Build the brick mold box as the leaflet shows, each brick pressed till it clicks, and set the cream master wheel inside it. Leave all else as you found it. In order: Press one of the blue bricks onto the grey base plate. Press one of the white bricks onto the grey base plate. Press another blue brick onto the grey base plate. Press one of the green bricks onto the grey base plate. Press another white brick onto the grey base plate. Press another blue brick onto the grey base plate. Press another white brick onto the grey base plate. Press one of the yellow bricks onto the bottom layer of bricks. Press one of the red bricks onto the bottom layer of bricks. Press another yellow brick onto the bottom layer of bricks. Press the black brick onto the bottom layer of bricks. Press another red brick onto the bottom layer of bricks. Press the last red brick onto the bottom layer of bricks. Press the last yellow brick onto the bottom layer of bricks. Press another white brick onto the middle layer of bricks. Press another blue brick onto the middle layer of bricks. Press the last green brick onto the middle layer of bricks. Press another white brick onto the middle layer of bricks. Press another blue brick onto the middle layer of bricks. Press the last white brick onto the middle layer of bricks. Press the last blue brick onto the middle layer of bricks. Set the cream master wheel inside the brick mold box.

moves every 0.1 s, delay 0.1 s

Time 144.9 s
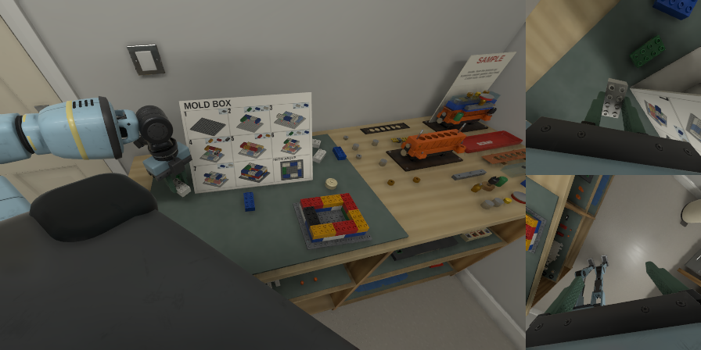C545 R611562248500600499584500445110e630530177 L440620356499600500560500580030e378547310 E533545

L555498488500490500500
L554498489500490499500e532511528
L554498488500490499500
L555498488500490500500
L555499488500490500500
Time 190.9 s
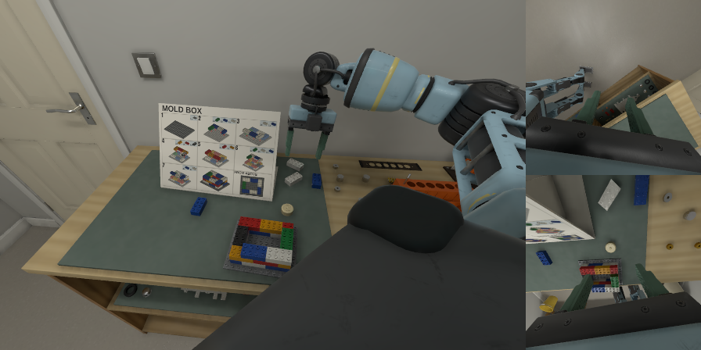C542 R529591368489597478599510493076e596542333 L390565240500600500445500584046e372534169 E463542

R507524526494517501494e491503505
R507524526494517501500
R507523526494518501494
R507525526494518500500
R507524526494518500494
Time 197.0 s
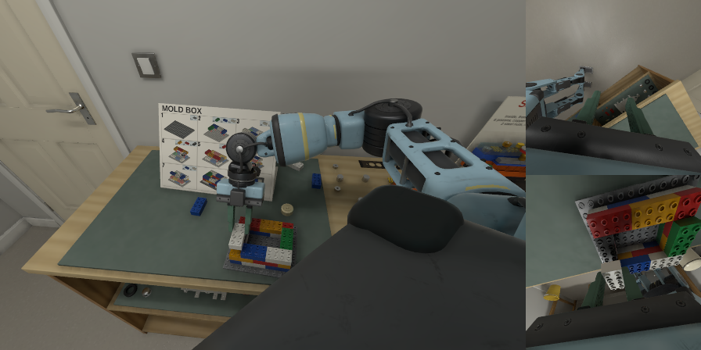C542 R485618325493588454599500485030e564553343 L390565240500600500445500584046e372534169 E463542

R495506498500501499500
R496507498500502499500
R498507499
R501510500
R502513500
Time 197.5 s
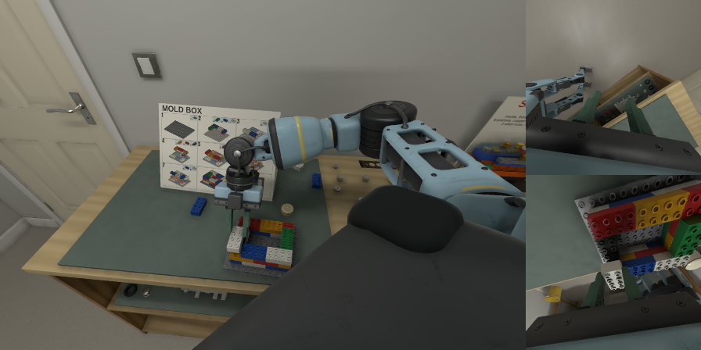C542 R484621324493588454599499484030e563554344 L390565240500600500445500584046e372534169 E463542

R501509500
R500503500
hold
hold
R500502500
R500504500501500500500
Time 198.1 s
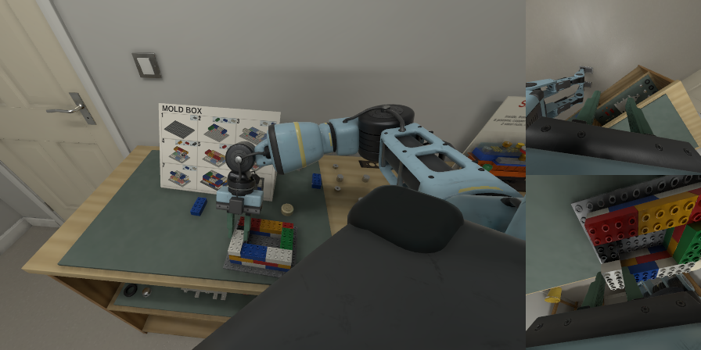C542 R484625324493588454599499484030e563556343 L390565240500600500445500584046e372534169 E463542

R500504499
hold
R500501500
R500501501
hold
R500502500
R500505500502500500500
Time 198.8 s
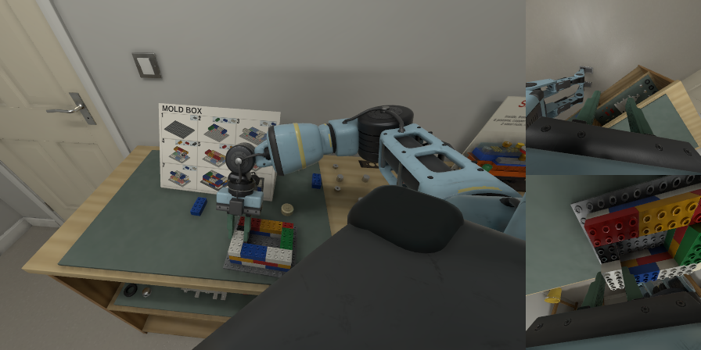C542 R484626324493589454599499484030e562556343 L390565241500600500445500584046e372534169 E463542

R500509499503500500500
R500514498504500499500
R500518497504500499500
hold
hold
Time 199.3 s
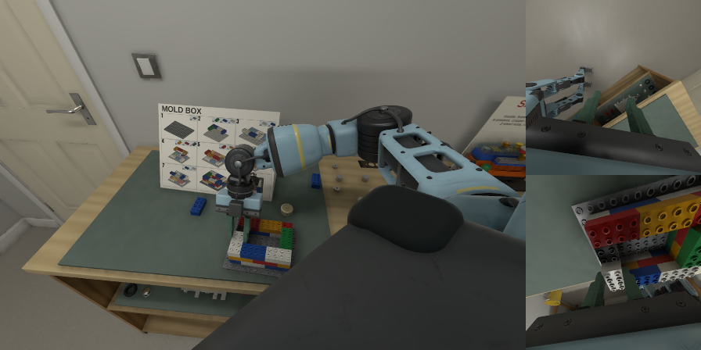C542 R484627324493590457599500484031e562556344 L389565241500600500445500584046e371535170 E463542

R500517497
R500518496
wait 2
R500519496
R500521496
hold
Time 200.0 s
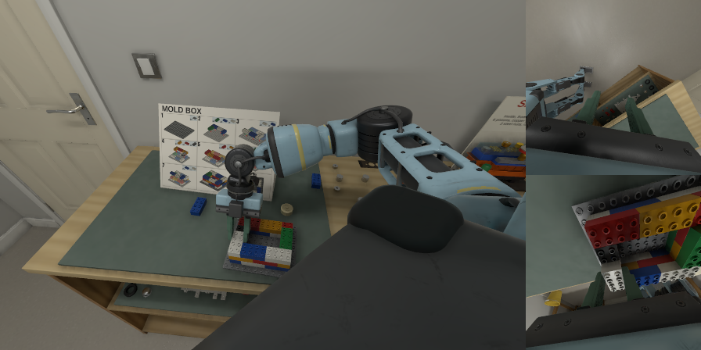C542 R484627324493590458599500484031e562556344 L389565241500600500445500584046e371535170 E463542

hold
hold
R500509498499500500500e499501500
R500500500496500500511e501499500
R500498500e501500500
Re501500500
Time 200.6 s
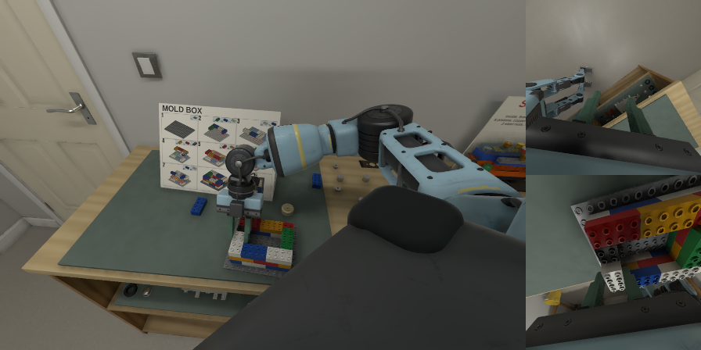C542 R485627324493589455599499484039e562556343 L390564240500600500445500584046e372534169 E463542

hold
hold
hold
hold
hold
hold
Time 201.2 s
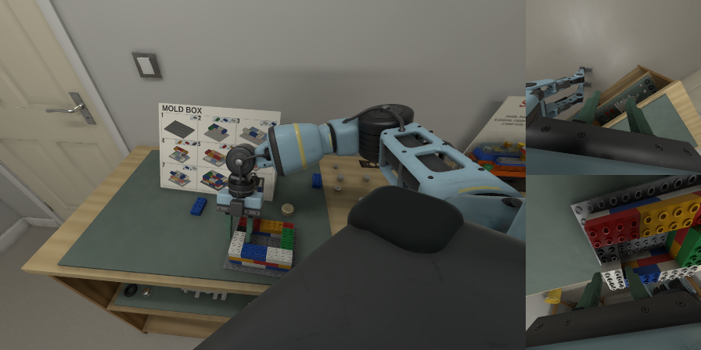C542 R484626324493589455599500484042e562556343 L390564240500600500445500584046e372534169 E463542

hold
R500502500
hold
hold
hold
R500487500
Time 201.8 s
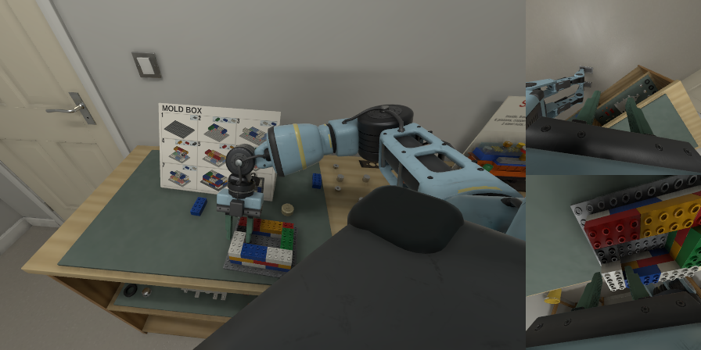C542 R484627324493589455599499484042e562556343 L390564240500600500445500584046e372534169 E463542

R498474501
R490474511504500500500
R480484521507500499500
R471495529510501498500e468490501
R466504534512501498503e462492500
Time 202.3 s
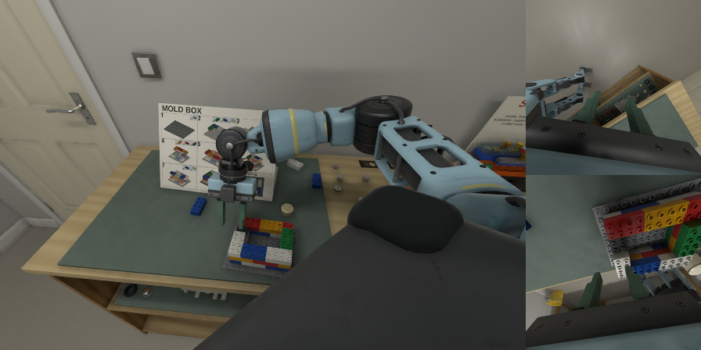C542 R478617330494592461599500484042e559551344 L390564240500600500445500584046e372534169 E463542

R465508536513501498500
R465509536513501498500
R465506537513501498500
R465508537513501498500
R465509536513501498500
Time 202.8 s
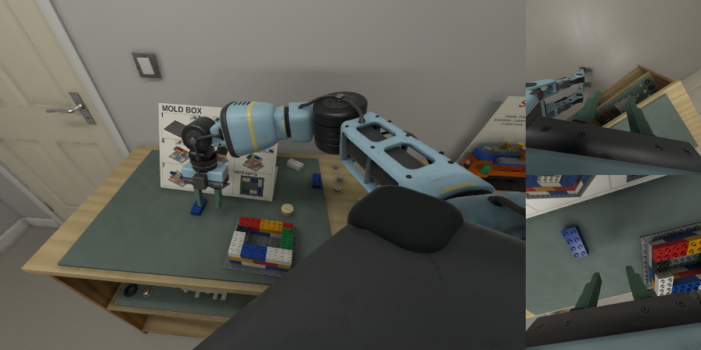C542 R460620349497599483598500482045e537549343 L390564240500600500445500584046e372534169 E463542

R467509534513501498500
R476511525510501499500
R487513514506501499500
R495510507
hold
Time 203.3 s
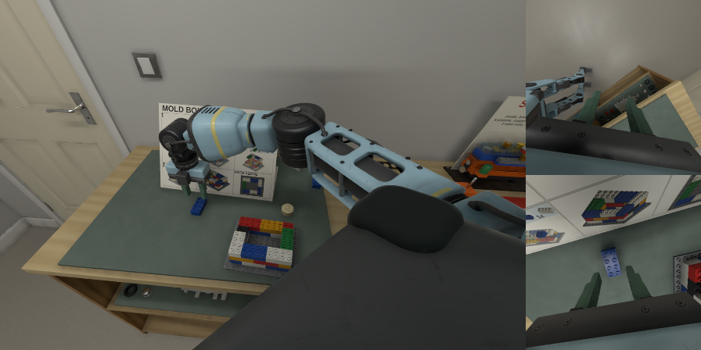C542 R448626362500600499598499480045e518552336 L390564240500600500445500584046e372534169 E463542

hold
hold
R500514499501498501500
R499526499
R500529499500498500500
